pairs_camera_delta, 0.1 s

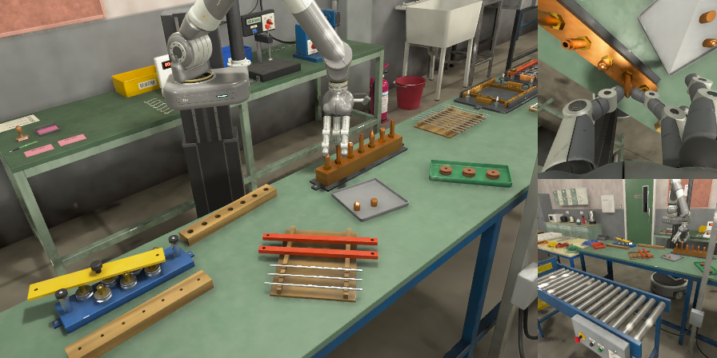R 240 -139 1499, 9 86 50, -26 50 -82, 9, tips 0 -17 175, 30 99 174, 0 16 177, -30 105 172. Base. Camera 801, -9 -86 -50

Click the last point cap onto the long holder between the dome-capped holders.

position x=+0 y=-2 z=-1 rotation rx=+0.1 ry=+0.0 rz=+0.1 grip=+4 thumb thumb_x=+0 thumb_y=-2 thumb_z=-1 index index_x=+0 index_y=+2 index_z=-1 middle middle_x=+0 middle_y=+3 middle_z=-1 ring ring_x=+0 ring_y=+0 ring_z=+0 | base forward=+0 left=+0 turn_left=+0.0
